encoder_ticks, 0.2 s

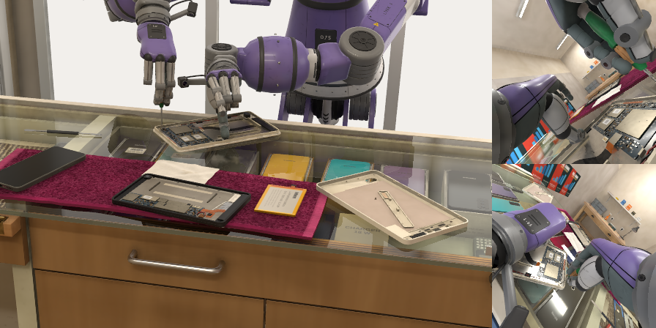R joints 92 58 -54 100 65 -64 13, 599 -248 65, 15 -3 -99, 90 41 13, 2, tips 15 38 124, 24 55 125, 6 56 124, -10 41 58. L joints 89 -12 -80 64 -28 -91 83, 650 -118 45, 71 28 -64, -64 -11 -76, 45, tips 12 -7 123, 15 -90 124, 6 -44 74, -10 -40 66. Torso joints 421. Camera 1964 186 538, -90 -18 -39, -20 98 2
3092,2705,1433,3191,2789,1320,2193,2,15,38,124,24,55,125,6,56,124,-10,41,58,3066,1909,1136,2776,1735,1017,2990,45,12,-7,123,15,-90,124,6,-44,74,-10,-40,66,421

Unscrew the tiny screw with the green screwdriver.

3096,2680,1464,3041,3066,1315,1749,0,16,44,122,23,51,124,6,54,123,-10,42,57,3066,1908,1135,2772,1734,1018,2992,48,12,-3,123,15,-90,124,6,-44,74,-10,-40,65,421
